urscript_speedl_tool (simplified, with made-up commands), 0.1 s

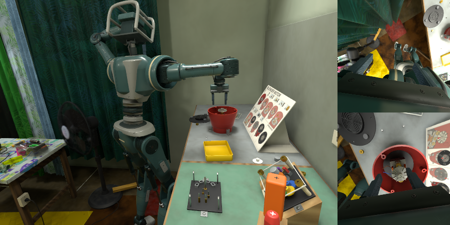R 302 359 1246, 0 100 1, 99 0 -17, 66. L -214 18 1500, 0 100 0, 69 0 -73, 110. Base. Camera 541, -2 30 95, 100 8 0

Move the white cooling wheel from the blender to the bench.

right: speedl(in_tool([-0.055, 0.042, 0.010, 0.02, -0.01, 0.13]), a=5)
right: rq_move(102)
left: speedl(in_tool([0.000, 0.000, 0.000, 0.00, 0.00, 0.00]), a=5)
left: rq_move(0)
set_base([0.000, 0.000, 0.00])
